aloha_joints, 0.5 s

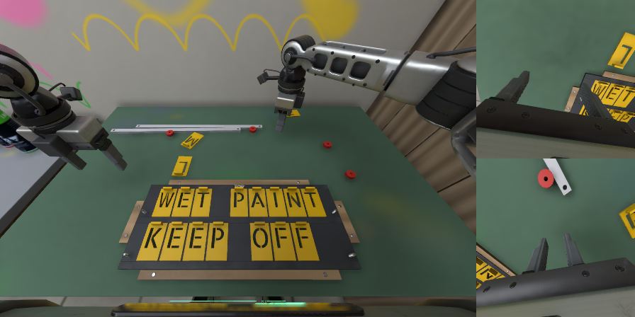R joints 91 25 -94 69 -88 88 -25, 548 -143 63, -1 0 -100, 93 -36 -1, 29. L joints 125 76 -123 122 -83 87 42, 351 327 100, 0 0 -100, -2 -100 0, 90. Torso joints 387. Base. Head 0 50. Camera 117 0 396, 65 0 -76, 0 -100 0
[2.189, 1.334, -2.155, 2.126, -1.446, 1.518, 0.727, 0.82, 1.588, 0.430, -1.633, 1.201, -1.534, 1.534, -0.434, 0.26, 0.387, 0.000, 0.000, 0.000, -0.001, 0.868]

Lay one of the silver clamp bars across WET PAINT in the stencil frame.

[2.189, 1.334, -2.155, 2.127, -1.445, 1.518, 0.727, 0.82, 1.533, 0.039, -1.627, 0.566, -1.543, 1.507, -1.041, 0.26, 0.387, 0.000, 0.000, 0.000, -0.002, 0.868]
